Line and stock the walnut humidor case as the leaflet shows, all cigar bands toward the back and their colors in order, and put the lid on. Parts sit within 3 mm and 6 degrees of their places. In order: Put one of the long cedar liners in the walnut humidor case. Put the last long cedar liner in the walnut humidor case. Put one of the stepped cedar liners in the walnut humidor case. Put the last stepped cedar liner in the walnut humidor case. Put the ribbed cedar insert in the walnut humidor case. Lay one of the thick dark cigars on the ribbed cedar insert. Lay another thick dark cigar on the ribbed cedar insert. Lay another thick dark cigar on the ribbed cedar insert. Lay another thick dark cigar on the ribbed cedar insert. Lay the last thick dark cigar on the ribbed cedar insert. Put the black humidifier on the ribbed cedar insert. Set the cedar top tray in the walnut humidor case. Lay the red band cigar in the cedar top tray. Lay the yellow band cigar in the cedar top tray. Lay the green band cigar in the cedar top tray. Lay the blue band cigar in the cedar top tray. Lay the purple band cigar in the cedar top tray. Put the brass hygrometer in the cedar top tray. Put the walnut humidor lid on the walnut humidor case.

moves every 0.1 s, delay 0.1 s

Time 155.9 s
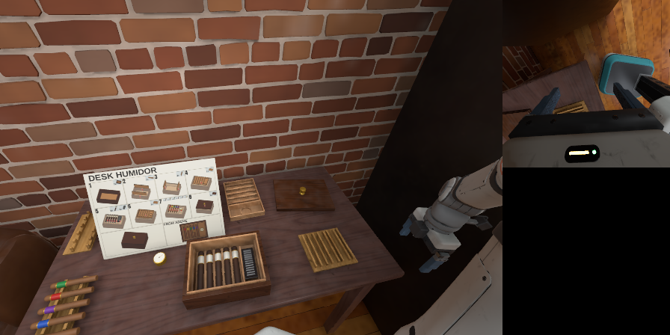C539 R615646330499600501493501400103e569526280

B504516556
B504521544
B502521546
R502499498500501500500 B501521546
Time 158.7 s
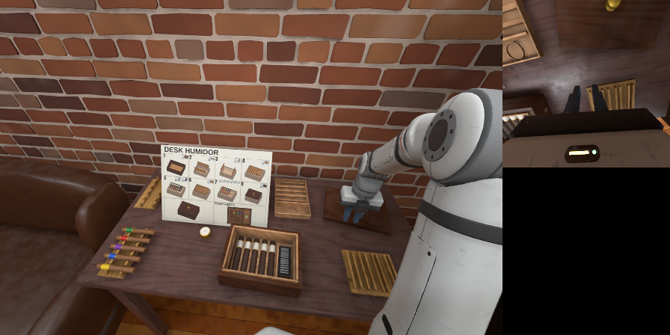C540 R580650360500600499599500483022e559530294

R472502525501468501500
R473502524501467501500
R473502524500467500500
R472503524500468500500
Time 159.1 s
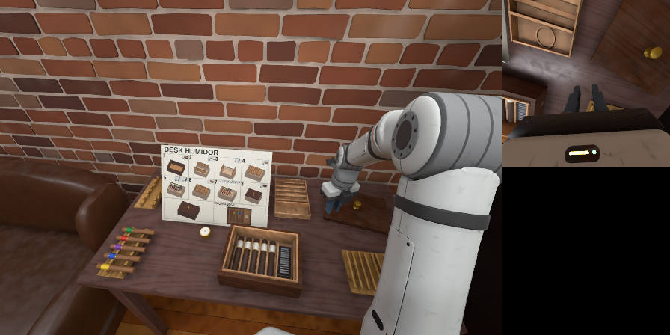C540 R568651371500600500595500532022e555533300

R472503525500468501500
R473502524500467501500
R473502524501467500500
R473502524501467500500
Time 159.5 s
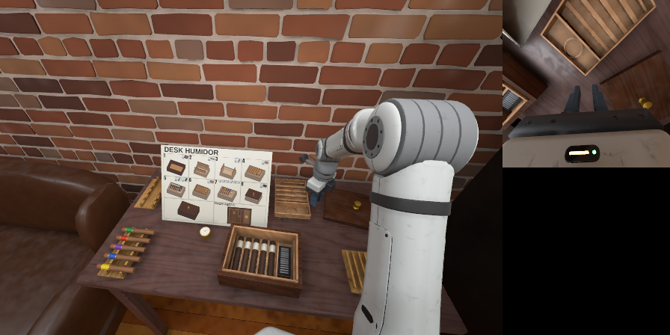C540 R556652382500600499568501573022e550538308

R473503524500468500500
R476507522500471500500
R479512518500475501500
R486516512501483501500
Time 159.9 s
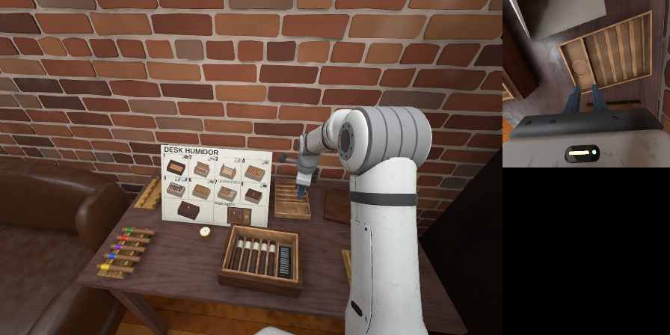C540 R545654392500600499526500596022e545543315

R493518507501491500500
R497514503
R499508501500499500500
R500503500
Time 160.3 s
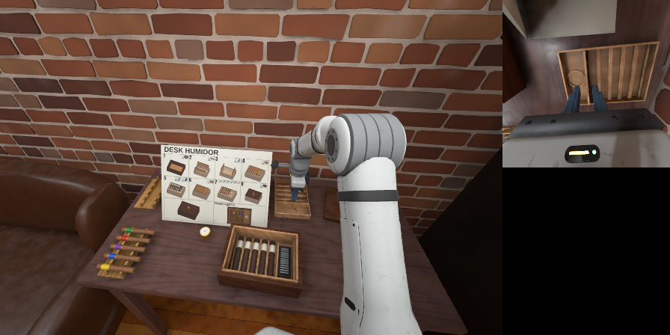C540 R540661396500600500509500600022e543548320

hold
hold
hold
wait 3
R500509500
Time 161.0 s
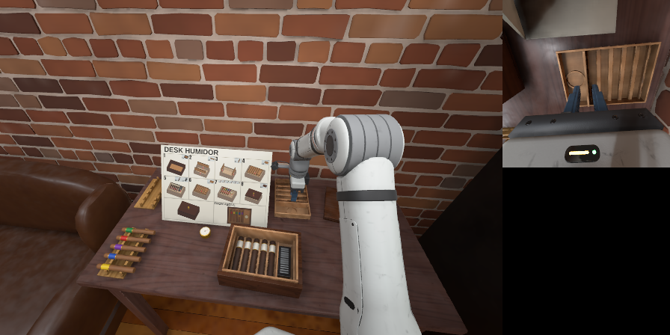C540 R540662396500600500509500600022e543548320

R499518501500501501500
R499521501
R500518500501500500500
R500516499
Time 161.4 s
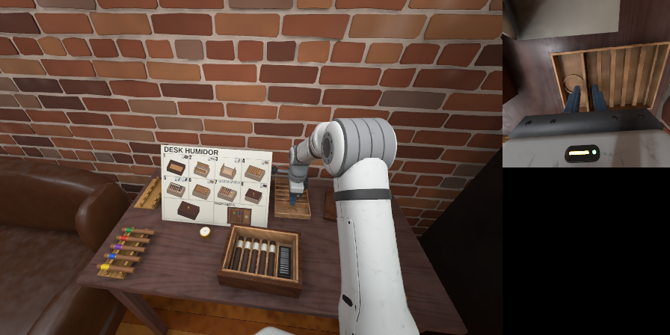C540 R540669396499600500510500599022e543551323

R500513500
R500508500
hold
hold
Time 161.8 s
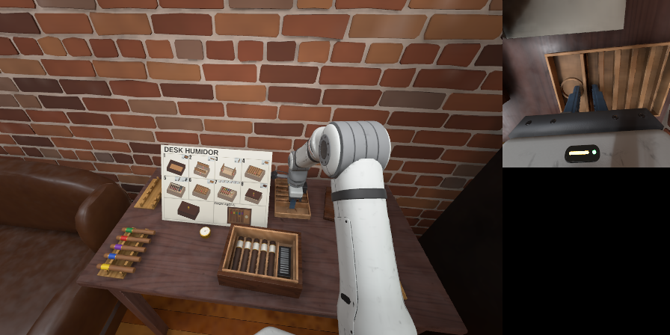C540 R540674396500600500510500600022e543554325

R500499500500500500478
hold
hold
hold
hold
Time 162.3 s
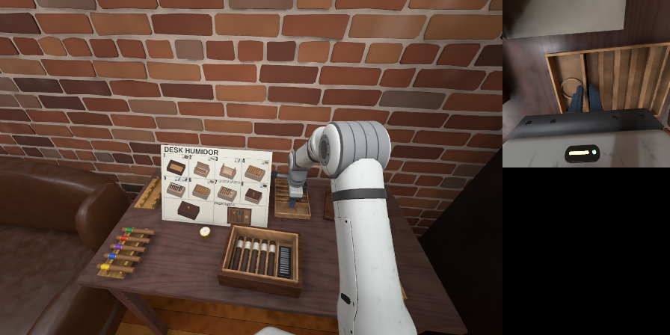C540 R540674396500600500510500600007e543554325

hold
hold
hold
R501490499
R503478498
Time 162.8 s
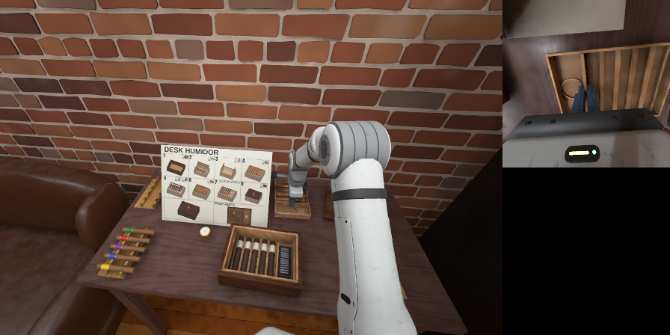C540 R540673396500600500510500600004e543554325

R506464496
R508455494
R510455491500499500500
R511462485500498500500
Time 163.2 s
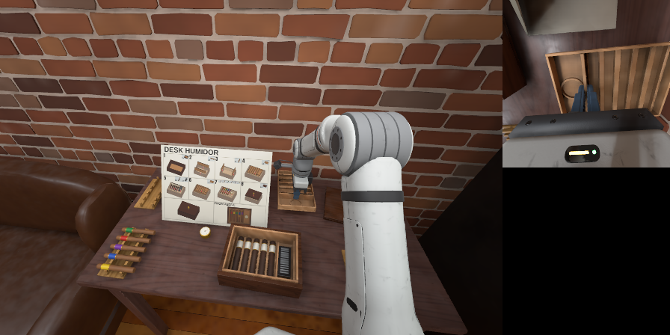C540 R543657394500600501510500600004e544546319

R511474475500495500500
R511484465500492500500
R512492456500489500500
R514497450499488500500
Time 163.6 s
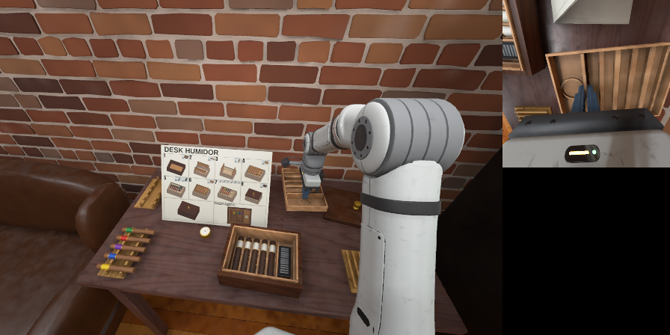C540 R548647382499600501500499600004e546537307

R514499447499487500500
R512500446500486500500
R509500445500484499500
R504500446500481499500
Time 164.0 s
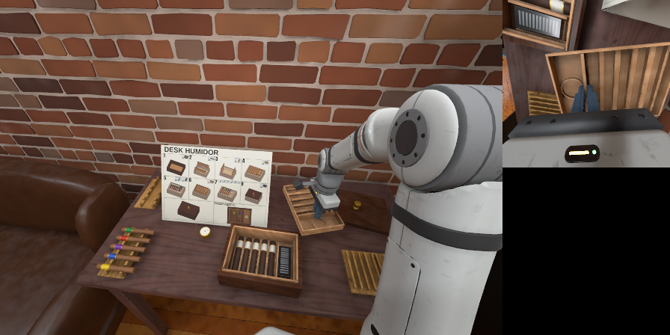C540 R553647359499600501480499598004e548527291

R496500452500479500500
R489501459499477500500
R482501468499475500500
R476501476500475501500
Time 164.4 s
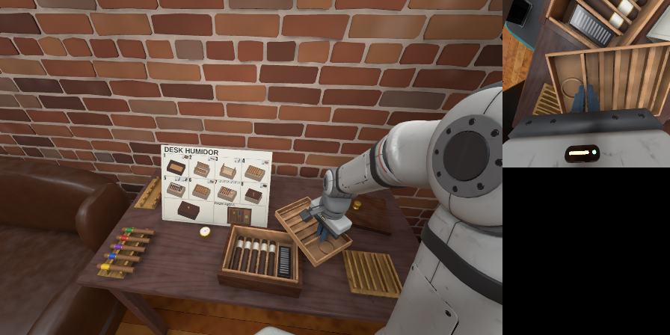C540 R551648339500600500449500586004e546522276

R472501482500475501500
R469501486500475500500
R466502491500476500500
R464502494500476501500
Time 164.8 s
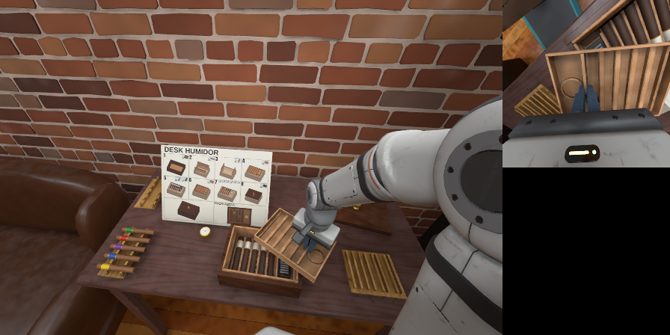C540 R538648331500600500420500560004e543520270

R463502497500476501500
R464501499500477501500
R469501500500480501500
R476501500500485501500
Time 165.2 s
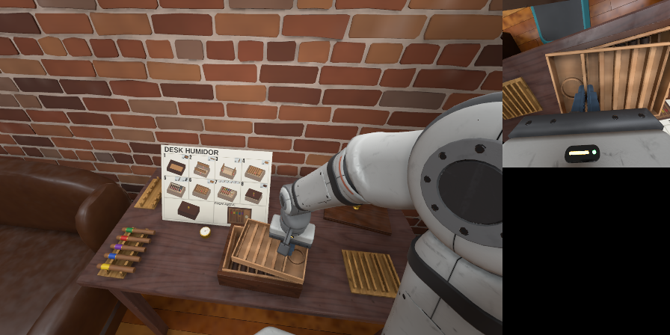C540 R523649330500600500404500529004e539520270

R485500500500491501500
R492499500500495501500
R497499500
hold
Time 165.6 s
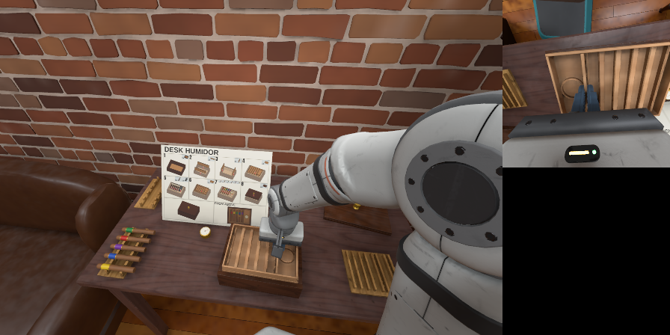C540 R517650330499600500401499516004e537521271

hold
R500500500
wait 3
R502502506
R503505511
